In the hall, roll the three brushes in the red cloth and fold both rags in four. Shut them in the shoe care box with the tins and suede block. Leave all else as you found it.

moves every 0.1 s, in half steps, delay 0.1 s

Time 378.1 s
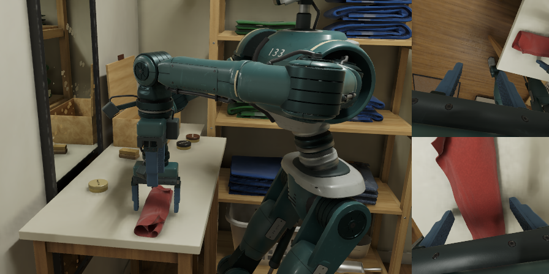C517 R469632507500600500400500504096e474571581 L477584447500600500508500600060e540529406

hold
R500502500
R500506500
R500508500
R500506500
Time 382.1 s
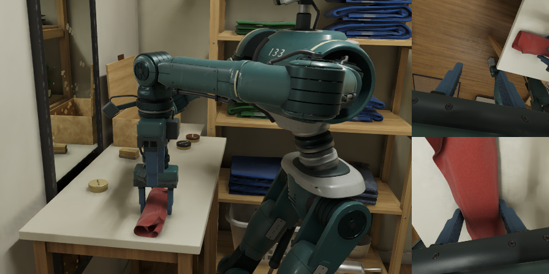C517 R469634507500600500400500504057e474572581 L477584447500600500508500600060e540529406

R500500500500500500497
hold
R500500500500500500497
hold
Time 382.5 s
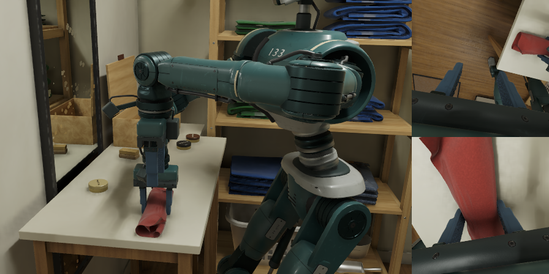C517 R469634507500600500400500504051e474572581 L477584447500600500508500600060e540529406

hold
hold
R500500500500500500497
hold
R500500500500500500497
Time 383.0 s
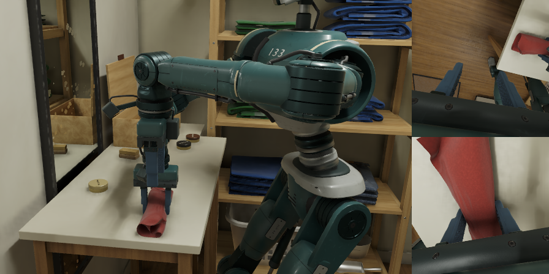C517 R469634507500600500400500504048e474572581 L477584447500600500508500600060e540529406

hold
R500500500500500500497
hold
hold
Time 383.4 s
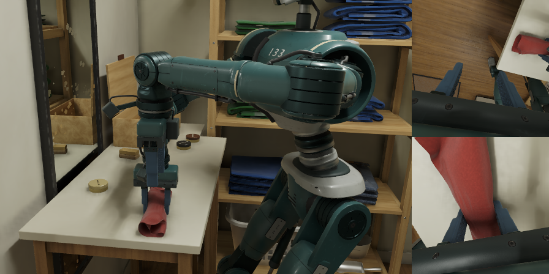C517 R469634507500600500400500504045e474572581 L477584447500600500508500600060e540529406

R500500500500500500496
R500500500500500500507
hold
hold
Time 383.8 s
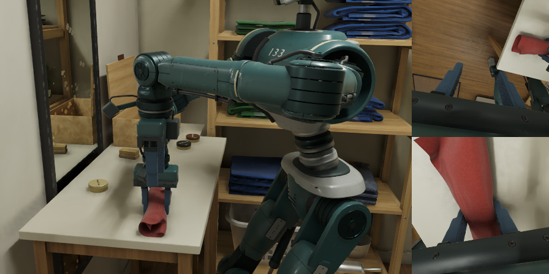C517 R469634507500600500400500504045e474572581 L477584447500600500508500600060e540529406

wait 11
R500498500
R500496500
R500492500
R500488500
R500484500
